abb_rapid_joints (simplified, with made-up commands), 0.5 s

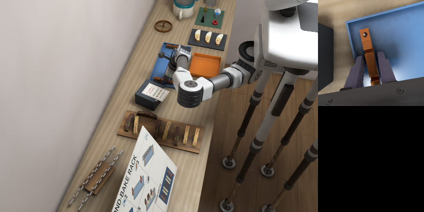R joints -53 102 101 140 113 71 -88, 628 -86 885, 38 -3 -92, -8 -100 0, 26. Torso joints 640. Base. Camera 465 1083 2107, 10 -62 -77, -98 -18 2
MoveAbsJ [-53.3,102.5,100.6,139.6,113.3,71.4,-87.9], v10, fine, tool0;
g_MoveTo 25.6;
Set_torso [639.9];
Set_base [0.0,0.0,0.0];

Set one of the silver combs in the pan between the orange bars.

MoveAbsJ [-59.8,108.7,84.7,138.6,97.9,76.7,-86.0], v200, fine, tool0;
Set_base [-0.1,0.1,0.0];
